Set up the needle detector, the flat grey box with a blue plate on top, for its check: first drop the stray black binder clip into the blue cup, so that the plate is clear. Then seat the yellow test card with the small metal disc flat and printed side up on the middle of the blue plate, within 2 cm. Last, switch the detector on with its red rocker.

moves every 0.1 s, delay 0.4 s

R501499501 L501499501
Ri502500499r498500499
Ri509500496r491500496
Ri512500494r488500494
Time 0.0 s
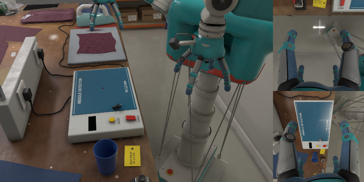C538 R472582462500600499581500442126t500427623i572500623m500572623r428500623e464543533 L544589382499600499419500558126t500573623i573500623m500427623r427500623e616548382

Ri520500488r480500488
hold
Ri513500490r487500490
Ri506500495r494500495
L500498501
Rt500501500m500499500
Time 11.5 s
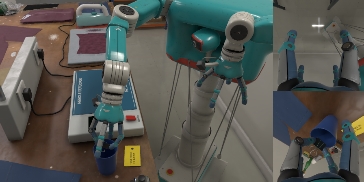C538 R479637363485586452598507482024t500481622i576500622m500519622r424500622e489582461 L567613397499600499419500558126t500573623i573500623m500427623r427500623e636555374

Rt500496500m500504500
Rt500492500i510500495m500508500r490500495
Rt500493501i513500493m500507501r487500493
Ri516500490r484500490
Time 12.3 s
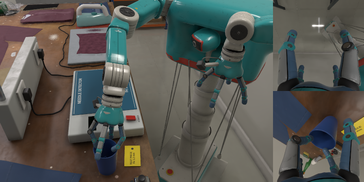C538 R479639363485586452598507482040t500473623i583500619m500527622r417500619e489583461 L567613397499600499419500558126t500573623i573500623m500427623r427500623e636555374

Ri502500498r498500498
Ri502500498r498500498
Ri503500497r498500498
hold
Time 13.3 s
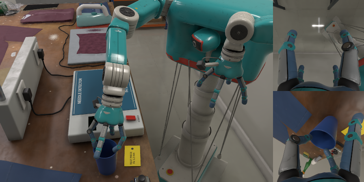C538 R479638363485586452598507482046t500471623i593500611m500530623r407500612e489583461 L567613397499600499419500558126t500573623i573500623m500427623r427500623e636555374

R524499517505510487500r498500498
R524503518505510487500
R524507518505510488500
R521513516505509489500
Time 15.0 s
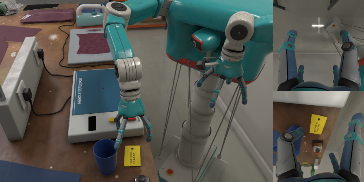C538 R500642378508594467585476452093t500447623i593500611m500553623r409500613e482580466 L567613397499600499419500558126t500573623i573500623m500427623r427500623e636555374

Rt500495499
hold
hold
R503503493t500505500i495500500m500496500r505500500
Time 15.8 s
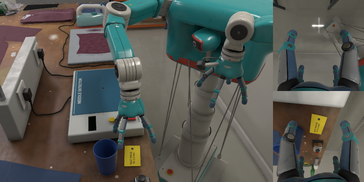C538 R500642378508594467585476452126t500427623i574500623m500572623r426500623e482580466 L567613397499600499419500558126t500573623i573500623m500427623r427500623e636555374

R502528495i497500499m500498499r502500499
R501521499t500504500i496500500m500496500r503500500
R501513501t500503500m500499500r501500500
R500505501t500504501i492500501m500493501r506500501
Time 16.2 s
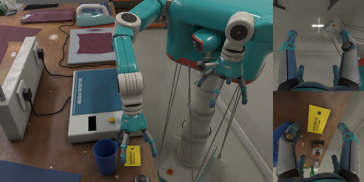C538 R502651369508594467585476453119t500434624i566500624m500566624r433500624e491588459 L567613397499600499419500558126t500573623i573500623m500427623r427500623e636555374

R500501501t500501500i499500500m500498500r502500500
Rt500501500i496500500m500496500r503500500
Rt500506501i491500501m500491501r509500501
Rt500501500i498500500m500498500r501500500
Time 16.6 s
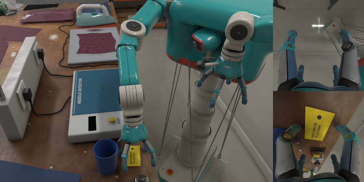C538 R502660368508594466585476453111t500438623i562500623m500562623r437500624e496594457 L567613397499600499419500558126t500573623i573500623m500427623r427500623e636555374

R501500502i504500499m500503499r499500499
R501502503t500497499i507500499m500506499
R500503502r497500499
R500498501
Ri504500500
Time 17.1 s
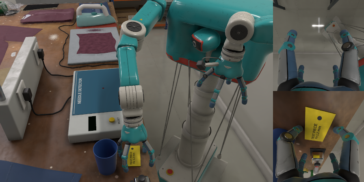C538 R502660368508594466585476453101t500441624i555500624m500556624r443500624e496595457 L567613397499600499419500558126t500573623i573500623m500427623r427500623e636555374

hold
Ri501500500
hold
hold
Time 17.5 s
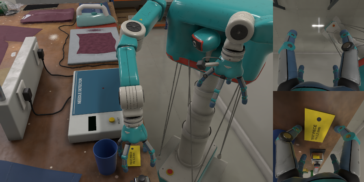C538 R502660369508594467585476452107t500440623i559500623m500560623r440500623e496595458 L567613397499600499419500558126t500573623i573500623m500427623r427500623e636555374

R500501501t500503500i497500500m500498500r503500500
R501502501t500505501i495500501m500494501r506500501
R501503501500500500500t500510501i487500501m500487501r513500501
Rt500515500i478500501m500479500r521500500
R500503500500500500500t500515500i476500500m500478499r521500499
Rt500514499i480500499m500482498r518500498
Rt500510499i487500498m500489498r511500498
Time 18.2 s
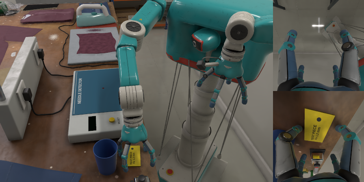C538 R502660369508594467584476452104t500441623i560500623m500559623r442500623e496595458 L567613397499600499419500558126t500573623i573500623m500427623r427500623e636555374

Rt500503499i496500498m500499499r501500499
Rt500500499i500500499m500505500r495500500
R501501501t500496500i505500500m500512501r488500501
Rt500494500i509500500m500514501r486500501
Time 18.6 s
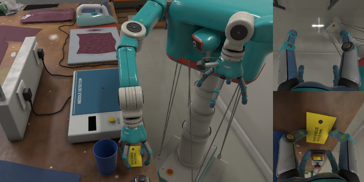C538 R502661369508594467584476452068t500456624i540500624m500537623r463500623e497595457 L567613397499600499419500558126t500573623i573500623m500427623r427500623e636555374

Rt500493501i510500501
Rt500493501i507500500m500507500
Rt500492501i505500500
Ri504500500
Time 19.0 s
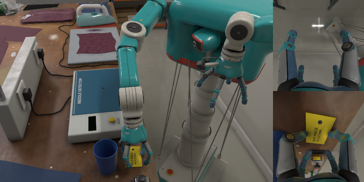C538 R502661369508594467584476452067t500458622i539500623m500537623r463500623e496595457 L567613397499600499419500558126t500573623i573500623m500427623r427500623e636555374

Rt500492500i504500500
hold
R500502501t500498500i498500500m500497500r502500500
Rt500504500i494500500m500494500r506500500
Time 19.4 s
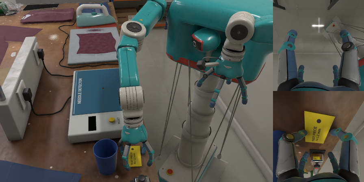C538 R502661369508594467585476452081t500454623i548500623m500548623r452500623e496595457 L567613397499600499419500558126t500573623i573500623m500427623r427500623e636555374

R500503501t500510500i486500499m500486499r514500499
Rt500516498i478500497m500479497r521500497
Rt500502500i499500500m500499500r501500500
hold
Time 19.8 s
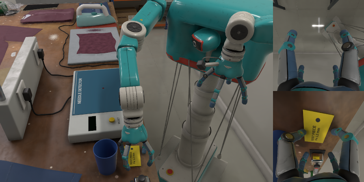C538 R502661369508594467585476452082t500452623i549500623m500548623r452500623e497595457 L567613397499600499419500558126t500573623i573500623m500427623r427500623e636555374

hold
Rt500498501i504500501
Rt500499501i496500500m500495500r505500500
Rm500495500r505500500
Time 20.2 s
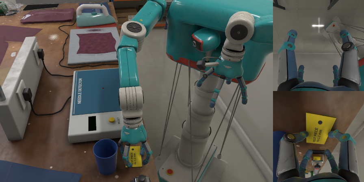C538 R502661369508594467585476452063t500458623i540500623m500535622r465500622e497596457 L567613397499600499419500558126t500573623i573500623m500427623r427500623e636555374

hold
Ri495500500m500495500r505500500
Ri495500500m500495500r505500500
Ri499500500m500495500r505500500
Rm500495500r505500500
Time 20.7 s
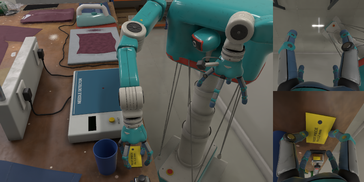C538 R502661369508594467585476452067t500458623i540500623m500538623r462500623e497595457 L567613397499600499419500558126t500573623i573500623m500427623r427500623e636555374

Rm500495500r505500500
Rm500495500r505500500
Rm500495500r505500500
Rm500495500r505500500
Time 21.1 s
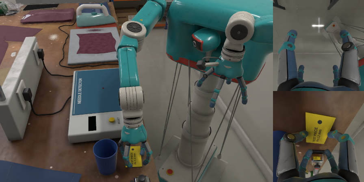C538 R502661369508594467585476452062t500458623i539500623m500533623r467500623e497595457 L567613397499600499419500558126t500573623i573500623m500427623r427500623e636555374

Rm500495500r505500500
Rm500495500r505500500
Rm500495500r505500500
Rm500495500r505500500
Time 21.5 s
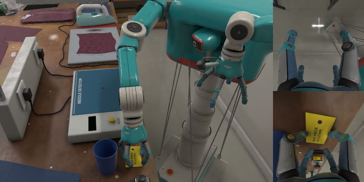C538 R502661369508594467585476452057t500458623i539500623m500527623r473500623e497595457 L567613397499600499419500558126t500573623i573500623m500427623r427500623e636555374

Rm500495500r505500500
Rm500495500r505500500
Rm500495500r505500500
Rm500495500r505500500
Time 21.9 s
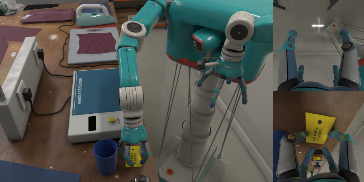C538 R502661369508594467585476452051t500458623i539500623m500522623r478500623e497595457 L567613397499600499419500558126t500573623i573500623m500427623r427500623e636555374

Rm500495500r505500500
Rm500495500r506500500
Rm500495500r506500500
Rm500495500r506500500
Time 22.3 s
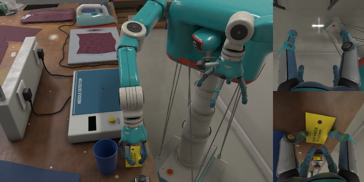C538 R502661369508594467585476452046t500458623i539500623m500517623r483500623e497595457 L567613397499600499419500558126t500573623i573500623m500427623r427500623e636555374

Rm500494500r506500500
Rm500494500r506500500
Rm500494499r506500499
Rt500503500i496500499m500495497r505500497
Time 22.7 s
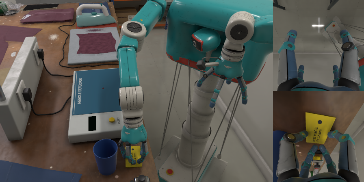C538 R502661369508594467585476452041t500458623i539500623m500512623r489500624e497595457 L567613397499600499419500558126t500573623i573500623m500427623r427500623e636555374

Rt500509499i488500498m500488493r512500492
Rt500514497i480500495m500482487r518500487
Rt500516497i478500494m500481487r520500486
Rr518500487
hold
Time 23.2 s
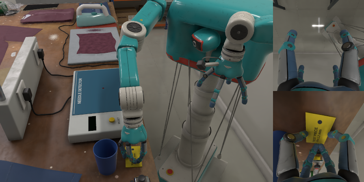C538 R502661369508594467585476452035t500458623i539500623m500506623r495500623e497595457 L567613397499600499419500558126t500573623i573500623m500427623r427500623e636555374

hold
R504492501
R508479502
R510463503
R510455508
R502458520
R493466533
R483480543
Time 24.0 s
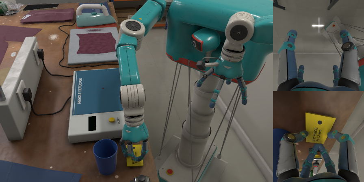C538 R503658369508594467584476452035t500458623i538500623m500506623r496500622e495593458 L567613397499600499419500558126t500573623i573500623m500427623r427500623e636555374

R478492547
R476499548
R475499548
R475499549
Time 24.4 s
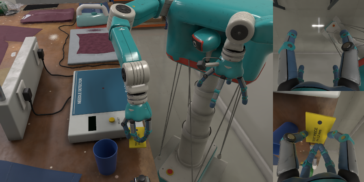C538 R504641377508594467584476452035t500458623i538500623m500506623r496500622e483580465 L567613397499600499419500558126t500573623i573500623m500427623r427500623e636555374

R476499548
R476499548
R475499548
R475499548
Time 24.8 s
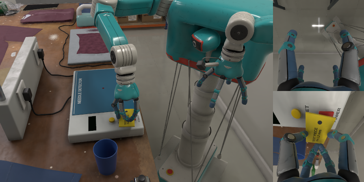C538 R495640394508594466584476452035t500457623i538500623m500506623r496500622e467574482 L567613397499600499419500558126t500573623i573500623m500427623r427500623e636555374

R475499548
R475498548e492493548
R476499547
R477501545
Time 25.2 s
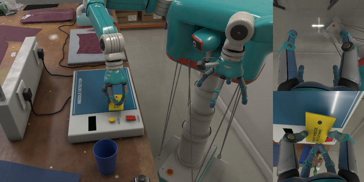C538 R483640417508594467584476452035t500457623i538500623m500506623r496500622e457571502 L567613397499600499419500558126t500573623i573500623m500427623r427500623e636555374

R478505542
R486512527
R495519511
R500518502
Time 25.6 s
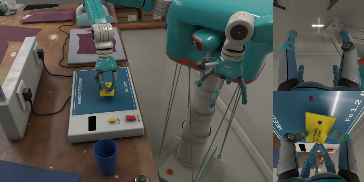C538 R473640438508594466584475452035t500457623i538500623m500506623r496500622e454569524 L567613397499600499419500558126t500573623i573500623m500427623r427500623e636555374

R500512500
hold
hold
hold
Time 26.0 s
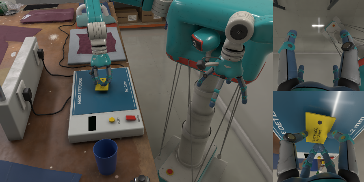C538 R467646450509594467584475452035t500457623i538500623m500506623r496500622e454570535 L567613397499600499419500558126t500573623i573500623m500427623r427500623e636555374

hold
Rt500514497i481500495m500487491r512500492
Rt500505499i493500499m500509500r489500501
Rt500495500i507500500m500535502r463500503
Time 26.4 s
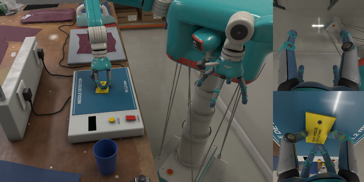C538 R467649450508594467585476452035t500458623i538500623m500506623r496500622e453572535 L567613397499600499419500558126t500573623i573500623m500427623r427500623e636555374

Rt500492500i513500500m500541501r456500501
Rt500490500i515500499m500538500r461500500
Rt500490500i510500500m500522498
Rt500493500
R500501501t500494500i504500500
hold
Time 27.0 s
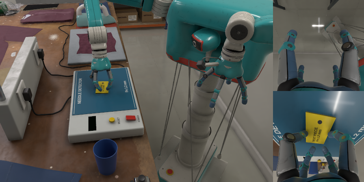C538 R467649450508594467585476452059t500457623i542500623m500529625r472500625e453572535 L567613397499600499419500558126t500573623i573500623m500427623r427500623e636555374

Rt500495500i504500500
R500501501
Ri504500500
R500495501i504500500
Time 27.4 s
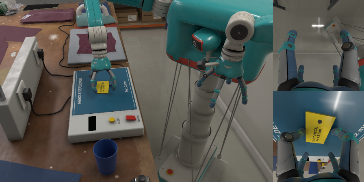C538 R467648449508594467585476452088t500449623i550500623m500551623r449500623e453572534 L567613397499600499419500558126t500573623i573500623m500427623r427500623e636555374

R500485501
R505477493501497501500t500499500i501500500
R514477482503492502500t500503500i498500500
R520483472505487503500t500511500i491500500m500491500r509500500e501493462
R523489467506485504500t500514500i488500500m500488500r513500500
R525493466507484505500i488500500m500488500
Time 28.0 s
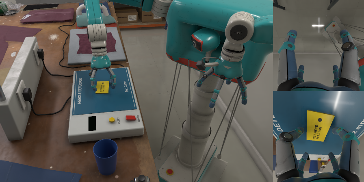C538 R467645449508594467585476452092t500445623i553500623m500551623r449500623e454571535 L567613397499600499419500558126t500573623i573500623m500427623r427500623e636555374

R526495466507484505500t500507500i488500500m500488500r512500500
R526495466506484504500t500509500i488500500m500488500r512500500
R525494466506484504500t500511500i488500500m500490500r510500500
R525495467506484505500t500510500i495500500m500495500r505500500
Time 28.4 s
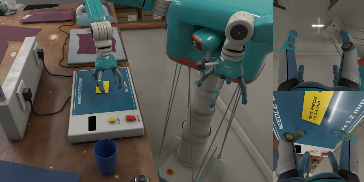C538 R475639437509597477593484468074t500456623i545500623m500543623r457500623e454568521 L567613397499600499419500558126t500573623i573500623m500427623r427500623e636555374

R526495466506484505500t500505500i495500500m500497500r503500500
R524495469506485504500i496500499m500496499r503500499
R521495473505487504500t500506498i489500497m500489497r511500497
R516496480504490503500t500503499i497500499m500497499r503500499
